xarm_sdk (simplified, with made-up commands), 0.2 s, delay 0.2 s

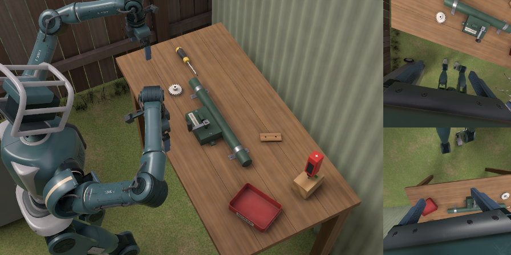R 381 -168 383, 0 0 -100, 0 100 0, 110. L 511 197 437, 0 0 -100, 0 -100 0, 110. Base. Camera 17 -1060 1678, 29 53 -80, 86 -52 -3
right.set_servo_cartesian([380.7, -168.4, 382.8, 179.9, 0.0, 180.0])
right.set_gripper_position(850)
left.set_servo_cartesian([511.2, 197.0, 436.8, -180.0, 0.0, 0.1])
left.set_gripper_position(850)
base.move(0.0, 0.0, 0.0)

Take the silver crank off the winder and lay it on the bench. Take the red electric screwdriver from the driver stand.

right.set_servo_cartesian([380.7, -168.4, 383.2, 180.0, 0.0, 180.0])
left.set_servo_cartesian([511.2, 196.9, 437.3, -180.0, 0.0, 0.1])
base.move(19.5, -6.7, 1.4)
